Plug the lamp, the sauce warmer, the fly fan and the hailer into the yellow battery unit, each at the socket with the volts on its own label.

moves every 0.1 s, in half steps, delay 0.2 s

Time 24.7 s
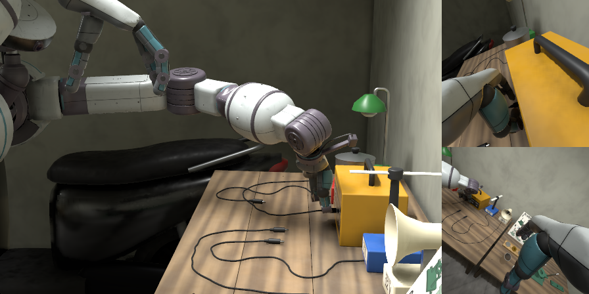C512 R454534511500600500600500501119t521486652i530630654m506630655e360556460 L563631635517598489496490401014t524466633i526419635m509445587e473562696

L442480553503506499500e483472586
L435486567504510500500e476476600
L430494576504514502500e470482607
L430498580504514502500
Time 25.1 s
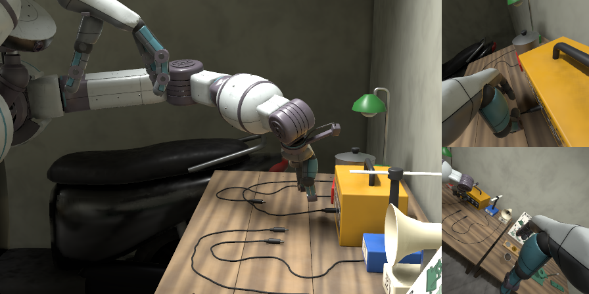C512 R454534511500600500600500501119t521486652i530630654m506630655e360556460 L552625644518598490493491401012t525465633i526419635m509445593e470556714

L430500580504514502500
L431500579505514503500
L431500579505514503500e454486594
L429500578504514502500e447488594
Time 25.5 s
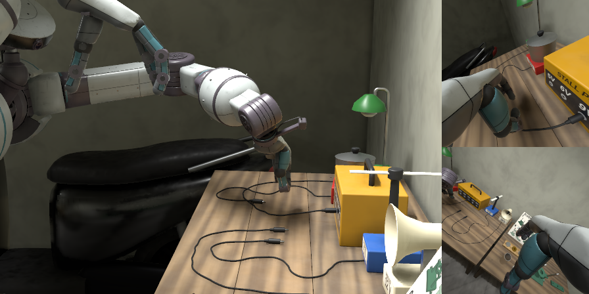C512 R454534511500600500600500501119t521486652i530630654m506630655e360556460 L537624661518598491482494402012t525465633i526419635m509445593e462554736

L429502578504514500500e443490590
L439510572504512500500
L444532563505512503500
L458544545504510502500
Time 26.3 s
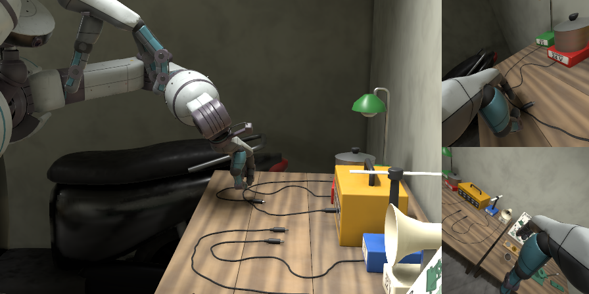C512 R454534511500600500600500501119t521486652i530630654m506630655e360556460 L515633686516598494465500406012t525465633i526419635m509445593e444557763

L499504502
hold
hold
hold
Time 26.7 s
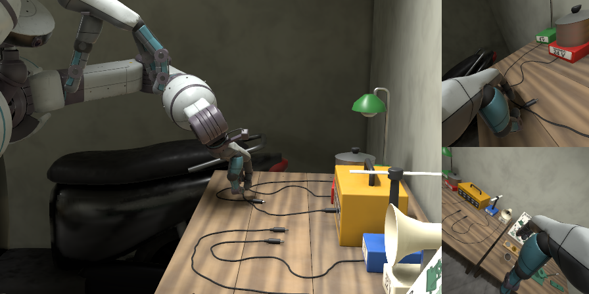C512 R454534511500600500600500501119t521486652i530630654m506630655e360556460 L514635687516598494464500407012t525465633i526419635m509445593e444557764

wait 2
L514502494500502500500e508512493
L531506489500504500500e515512485
L542510486e520508479
L546506486500504500500e521502473
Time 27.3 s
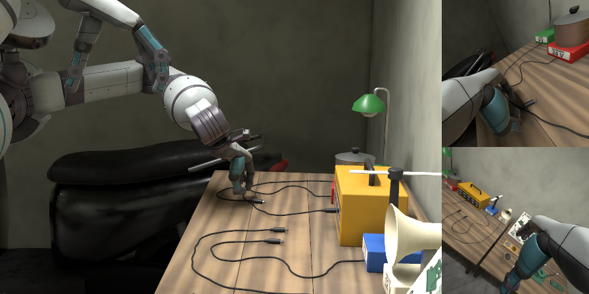C512 R454535512500600500600500501119t521486652i530630654m506630655e360557460 L517636686516599494463500407012t525465633i526419635m509445593e445559762

L539516487e520510475
L535514489e515506481
L522522493e513512484
L514520496e506508492
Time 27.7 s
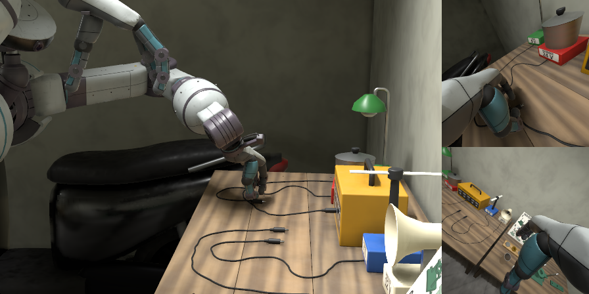C512 R454534511500600500600500501119t521486652i530630654m506630655e360556460 L526638683515599494462500408012t525465633i526419635m509445593e449560757

L505518498
L502510501
L492508502
L486502504
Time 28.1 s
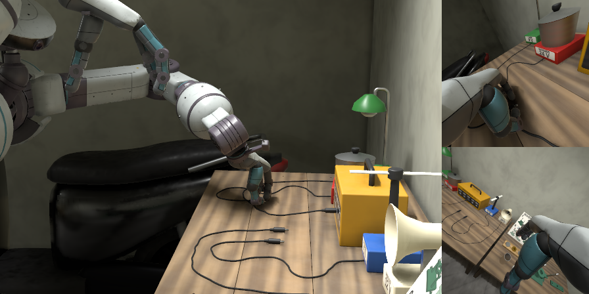C512 R454534511500600500600500501119t521486652i530630654m506630655e360556460 L527642683515599494462500408012t525465633i526419635m509445593e450562756

L483500507
L482500508
L483500507
L486500504
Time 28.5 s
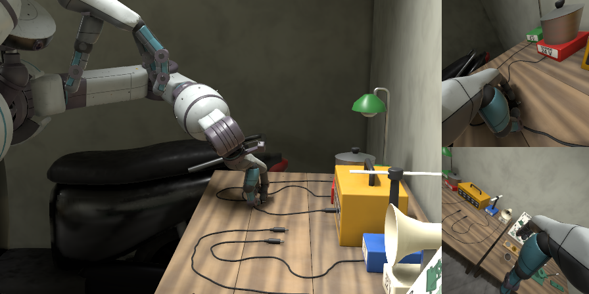C512 R454534511500600500600500501119t521486652i530630654m506630655e360556460 L524642684516599494462500408012t525465633i526419635m509445593e449562758

hold
Lt499500500
hold
hold
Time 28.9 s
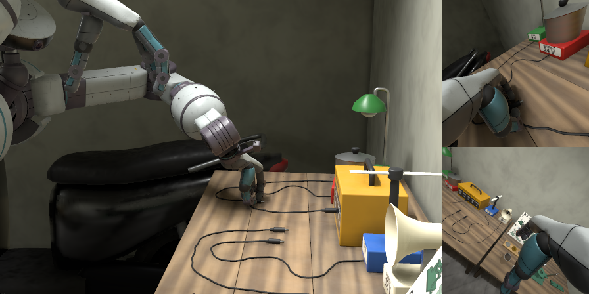C512 R454534511500600500600500501119t521486652i530630654m506630655e360556460 L522642684516599493462500408012t524465633i526419635m509445593e448562759

hold
Lt500497500i500504500
Lt500496500i500505500
Lt500496500i501505500
Li501505500
Li501505500
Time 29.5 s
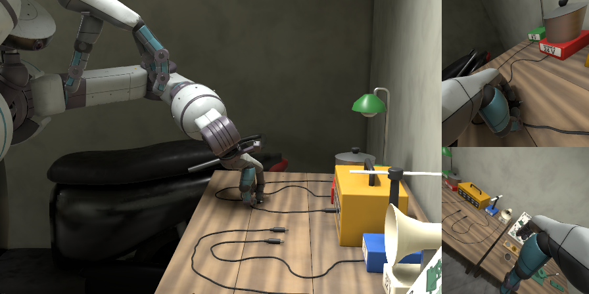C512 R454534511500600500600500501119t521486652i530630654m506630655e360556460 L522642684516599494462500408008t524462633i526423635m509445593e448562759

Lt499497500i500505500
Lt500497500i500505500
Lt500496500i500505500
L499502502t500498499i500502499
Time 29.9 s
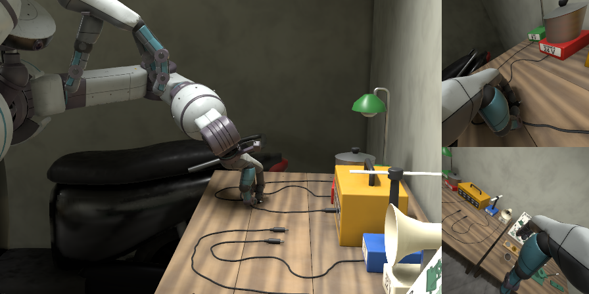C512 R454534511500600500600500501119t521486652i530630654m506630655e360556460 L522642684516599494462500408002t524459633i527429635m509445593e448562759

Lt501495498i501505498m500500497
Lt501492496i502507496m500501496
L500502500m500501496
Lm500500496
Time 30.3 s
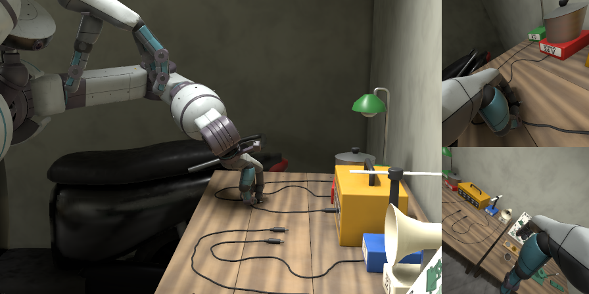C512 R454534511500600500600500501119t521486652i530630654m506630655e360556460 L522642685516599494462500408000t524458633i527431635m509445591e448562760

L500502500m500500496
Lm500500496
L500502500
Lm500500496
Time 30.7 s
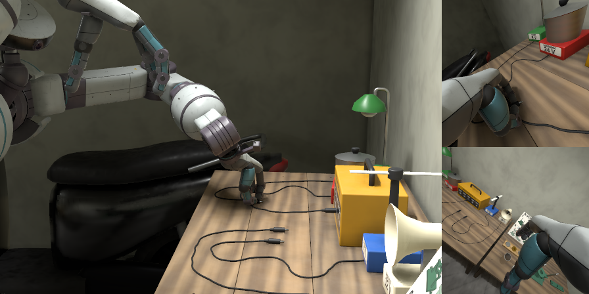C512 R454534511500600500600500501119t521486652i530630654m506630655e360556460 L522642685516599494462500408000t524457633i528431635m509446586e448563760

L500504500
Lm500500497
L500502500m500499497
hold
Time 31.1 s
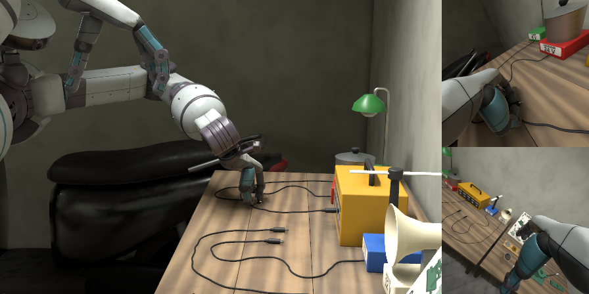C512 R454534511500600500600500501119t521486652i530630654m506630655e360556460 L522642685516599494462500408000t524457632i528431635m509446581e448563759

hold
L500500500m500499500
Lt501496499i500503498m500500503
L499500502t500499500i499497500m500500507
Lt500502501i499493500m500501513
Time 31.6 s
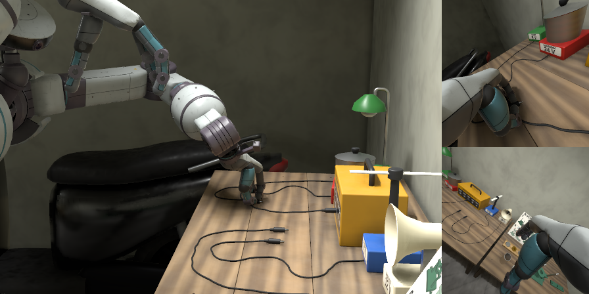C512 R454534511500600500600500501119t521486652i530630654m506630655e360556460 L522642685516599494462500408000t524457633i528431635m509445580e448563760

L496500503t500503501i499494500m500501510
L491502504i499495500m499500506
L491502504i499499500
L493502505t499502500m500500501
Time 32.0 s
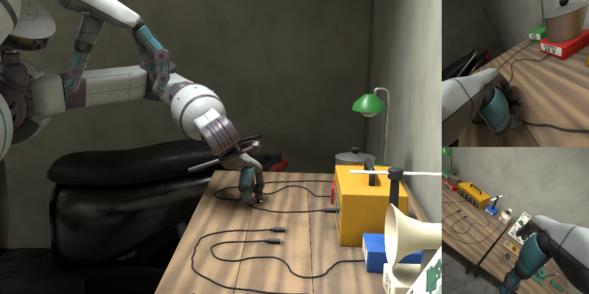C512 R454534511500600500600500501119t521486652i530630654m506630655e360556460 L521642685516599494461500408004t525459633i527423635m509446592e447563760

hold
hold
hold
hold
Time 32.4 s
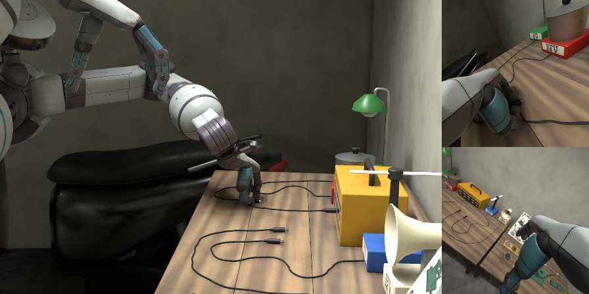C512 R454534511500600500600500501119t521486652i530630654m506630655e360556460 L520642686516599493462500408006t525460633i526423635m509446593e447563761

Lt499497500i500503500
L498502499t500495500i501505500
hold
Li501505500
Lt500500499i500502499m500500499
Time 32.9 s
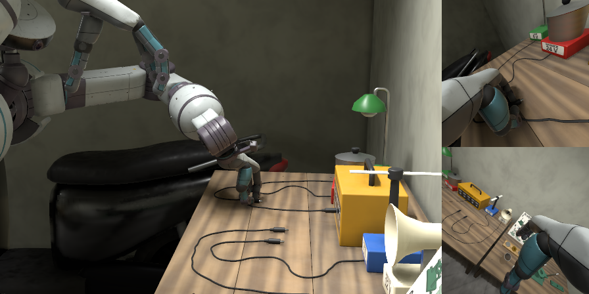C512 R454534511500600500600500501119t521486652i530630654m506630655e360556460 L520642685516599494462500408000t525457633i527427635m509446593e447563761

L502504501t500497499i501504498m500500497
Lt500493497i501507496m500501496
L500502500m500500496
Lm500500496
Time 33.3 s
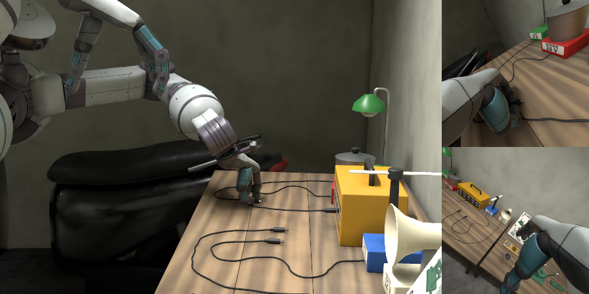C512 R454534511500600500600500501119t521486652i530630654m506630655e360556460 L520642686516599493462500408000t525457632i528429635m509446590e447563761

Lm500500496
Lm500500496
Lm500500496
hold
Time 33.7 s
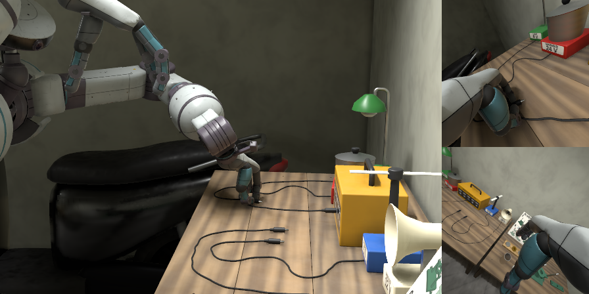C512 R454534511500600500600500501119t521486652i530630654m506630655e360556460 L520642685516599493462500408000t524457632i527429635m509446585e447563761

L500496500m500500496
L501486498
L502470496
L502454492m500498498
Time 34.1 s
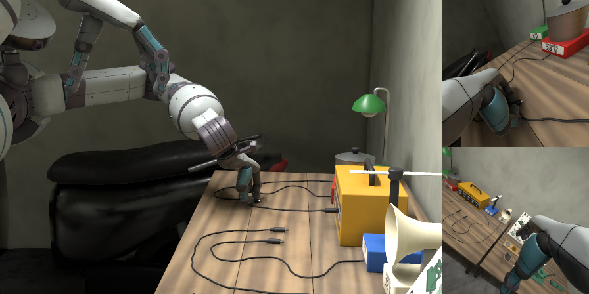C512 R454534511500600500600500501119t521486652i530630654m506630655e360556460 L520641685516599494462500408000t524457632i527429635m509446580e447563761

L505444478e509472487
L510440460500498500500e521468468
L516452436497494501500e536480449
L525472411497490501500e552492424
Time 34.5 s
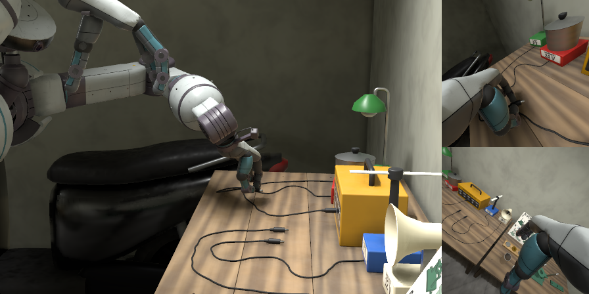C512 R454534512500600500600500501119t521486652i530630654m506630655e360556460 L521631681516598493462500407000t524457632i527429635m509444578e449558758

L525500398496488503500e561502403
L529502391496488500500
L526508392496488500500
L525508393496488500500e547496396
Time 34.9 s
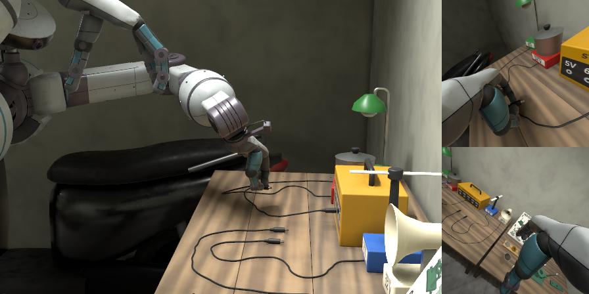C512 R454534511500600500600500501119t521486652i530630654m506630655e360556460 L527627660516598492470497405000t524457632i527429635m509444578e460557740

L528506393496490500500e540476392
L528502393496490500500e534484389
L526500396496490500500e528502397
L523506401496490500500e522514403
